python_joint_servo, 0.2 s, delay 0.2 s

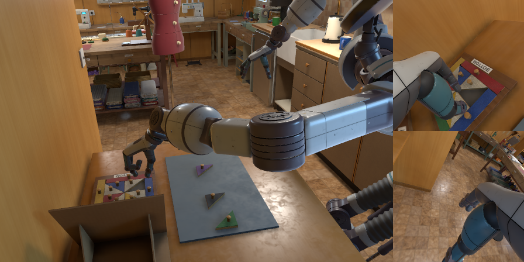R joints 30 142 -34 122 -24 5 154, 560 -547 224, 0 0 -100, 100 0 0, 119, tips 21 -14 152, 30 130 154, 6 130 155. L joints 125 49 -104 89 60 -54 59, 902 289 90, 0 -1 -100, -99 -11 0, 12, tips 21 -35 153, 23 -80 155, 9 -55 91. Torso joints 354. Base. Camera 433 1197 738, 24 -87 -44, -97 -25 -4
right.servo_j([0.525, 2.474, -0.594, 2.136, -0.415, 0.094, 2.695])
right.gripper.move(0.119)
right.move_thumb(0.021, -0.014, 0.152)
right.move_index(0.030, 0.130, 0.154)
right.move_middle(0.006, 0.130, 0.155)
left.servo_j([2.182, 0.850, -1.812, 1.549, 1.048, -0.949, 1.035])
left.gripper.move(0.012)
left.move_thumb(0.021, -0.035, 0.153)
left.move_index(0.023, -0.080, 0.155)
left.move_middle(0.009, -0.055, 0.091)
torso.move(0.354)
base.move(0.000, 0.000, 0.000)

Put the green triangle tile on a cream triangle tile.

right.servo_j([0.523, 2.476, -0.593, 2.137, -0.415, 0.092, 2.695])
left.servo_j([2.202, 1.011, -1.829, 1.864, 0.895, -1.220, 1.441])
left.move_middle(0.009, -0.055, 0.093)
